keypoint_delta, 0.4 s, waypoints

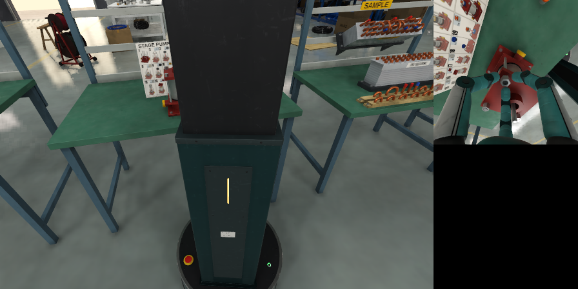R -162 334 1095, -2 100 -3, 20 -2 -98, 27, tips 0 -22 152, 19 11 153, -19 11 152. Base. Camera 1328, -2 62 79, 100 3 0

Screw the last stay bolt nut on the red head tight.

R500500501499501503500500494t500501500i500499500m500500500 B500500500
